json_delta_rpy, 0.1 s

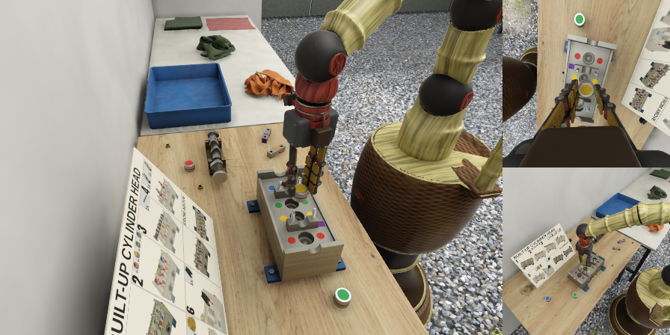R 516 225 199, 0 1 -100, 97 26 0, 33. Base. Camera 722 709 659, -15 -76 -63, -98 18 1

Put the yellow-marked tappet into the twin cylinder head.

{"arm": {"position": {"x": -2.6, "y": -2.4, "z": -8.9}, "grip": 0.00}}
